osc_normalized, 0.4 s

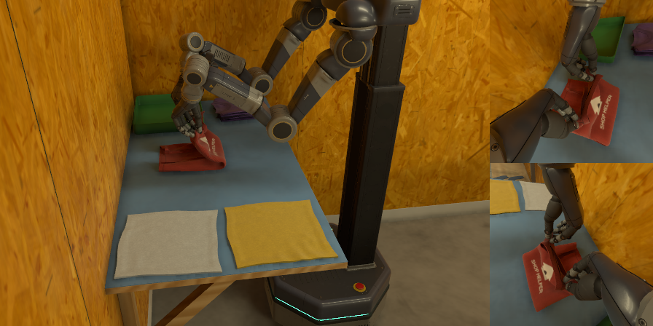R 514 -37 939, -32 0 -95, 72 65 -25, 0, tips 13 44 124, 23 54 126, 2 55 125, -12 47 121, -28 50 109. L 515 86 939, -32 0 -95, -72 65 25, 0, tips 15 -40 125, 20 -54 126, 5 -53 126, -13 -47 122, -28 -49 109. Base. Camera 552 1389 1564, -13 -86 -50, -99 15 -1

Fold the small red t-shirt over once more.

[0.253, 0.002, -0.172, 0.008, 0.156, -0.006, 1.00, 0.000, 0.000, 0.000, 0.000, 0.000, 0.000, 0.000, 0.000, 0.000, 0.000, 0.000, 0.000, 0.000, 0.000, 0.000, 0.247, -0.001, -0.169, 0.007, 0.152, -0.007, 1.00, 0.000, 0.000, 0.000, 0.000, 0.000, 0.000, 0.000, 0.000, 0.000, 0.000, 0.000, 0.000, 0.000, 0.000, 0.000, 0.000, 0.000, 0.000]
